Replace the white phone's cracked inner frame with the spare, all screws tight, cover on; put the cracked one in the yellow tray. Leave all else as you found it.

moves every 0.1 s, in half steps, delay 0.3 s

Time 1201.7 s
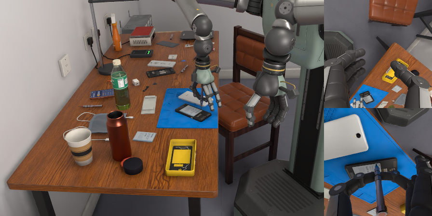C530 R528674571493600496547500412005t500487629i523581644m500510631r477581644e513575639 L563636465484598493411483459053t500536645i523466646m500466646r477466646e641552442

R496502502500620500500e501490475
R498502503500620500500e502486478
R497502505500612500500
R498502503500570500500
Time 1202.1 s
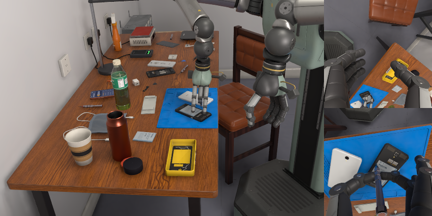C530 R527674571493600503451499413005t500487629i523581644m500510631r477581644e513571633 L563636464484598493411483459053t500536645i523466646m500466646r477466646e641552442

R501502503500526500500t500521483m500467468
hold
R502502504500500500500
R501500503
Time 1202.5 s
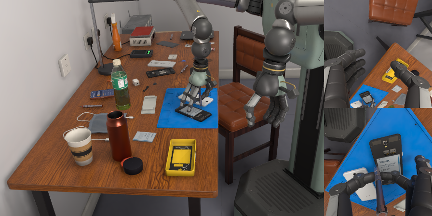C530 R526674571495600506419500441005t500487629i523581644m500510631r477581644e513572631 L563636465484598493411483459053t500536645i523466646m500466646r477466646e641552442

R501494503
R501486503500492500500e504488498
R502488501500450500500e504482500
R503494499500406500500e503484502
R505498499498386499500
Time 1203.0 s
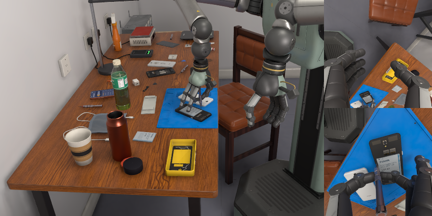C530 R526673572496600506419500441005t500487629i523581644m500510631r477581644e513570632 L563636465484598493411483459053t500536645i523466646m500466646r477466646e641552442

R504498500498382499500
R506500501500380500500e503490514
R505498503499380502500
R506498501500382500500e503492518
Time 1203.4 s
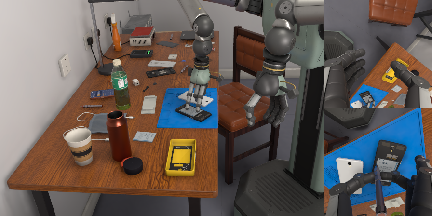C530 R527672571493600501475500403005t500487629i523581644m500510631r477581644e514568634 L563635464484598493411483459053t500536645i523466646m500466646r477466646e641552442

R505498503500382500500
R502498504498382499500e505492524
R504500505498382499500
R501498505500382500500
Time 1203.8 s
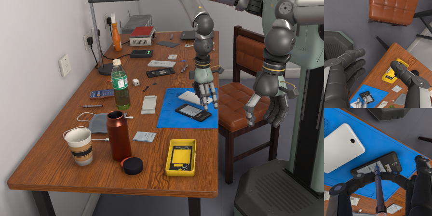C530 R528672571494600496560500420005t500487629i523581644m500510631r477581644e515566637 L563635465484598493411483459053t500536645i523466646m500466646r477466646e641552442

R501498505500382500500e503490507
R501498505498382499500
R501498505497380501500e505488496
R500500504499382502500
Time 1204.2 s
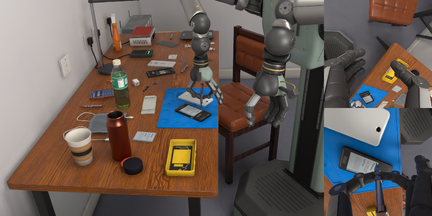C530 R528672572501600493600500507005t500487629i523581644m500510631r477581644e516565641 L563635465484598493411483459053t500536645i523466646m500466646r477466646e641552442

R498500503499382502500e499498486
R498498503500380500500e495506488
R498498503500382500500
R496498502500382500500
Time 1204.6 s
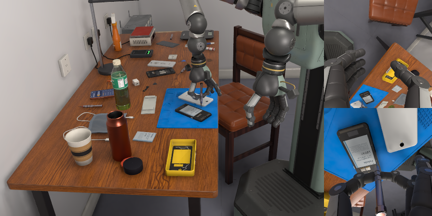C530 R528672573506600495557500582005t500487629i523581644m500510631r477581644e516563639 L563636465484598493411483459053t500536645i523466646m500466646r477466646e641552442

R497498501500382500500
R497500501500380500500e497496477
R497498501497380501500
R498498499498382499500
